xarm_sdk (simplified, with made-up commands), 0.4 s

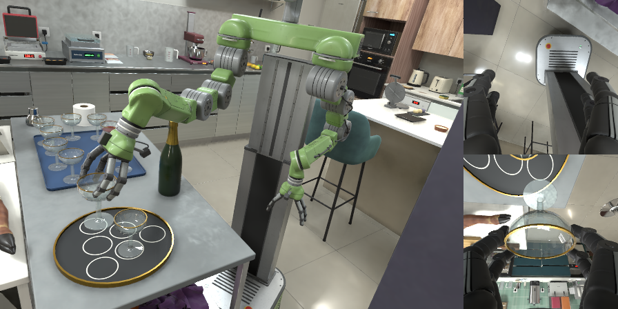R 782 -153 294, 47 -18 -87, 35 94 -1, 83, tips 19 -51 147, 18 48 147, -18 46 147, -18 -48 147. L 133 188 5, 0 0 -100, 0 -100 0, 126, tips 18 74 147, 18 -74 147, -18 -74 147, -18 74 147. Base. Camera 1249 435 744, -82 -40 -42, -49 86 14
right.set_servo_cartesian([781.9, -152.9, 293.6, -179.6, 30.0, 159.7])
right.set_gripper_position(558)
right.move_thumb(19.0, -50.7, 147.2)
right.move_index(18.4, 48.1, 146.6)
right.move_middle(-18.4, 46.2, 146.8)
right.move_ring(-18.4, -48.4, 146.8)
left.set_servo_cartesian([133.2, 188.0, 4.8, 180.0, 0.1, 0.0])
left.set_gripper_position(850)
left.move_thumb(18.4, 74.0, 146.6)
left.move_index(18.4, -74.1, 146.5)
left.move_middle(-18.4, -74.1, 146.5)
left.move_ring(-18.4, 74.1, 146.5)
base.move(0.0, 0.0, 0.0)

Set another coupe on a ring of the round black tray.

right.set_servo_cartesian([782.4, -148.7, 266.3, -180.1, 30.1, 160.0])
right.set_gripper_position(458)
right.move_thumb(18.7, -38.4, 147.1)
right.move_index(18.4, 27.6, 145.3)
right.move_middle(-18.4, 28.1, 146.0)
right.move_ring(-18.4, -27.6, 145.4)
left.set_servo_cartesian([133.0, 187.4, 4.9, 180.0, 0.1, 0.0])
base.move(0.0, -0.1, 0.0)
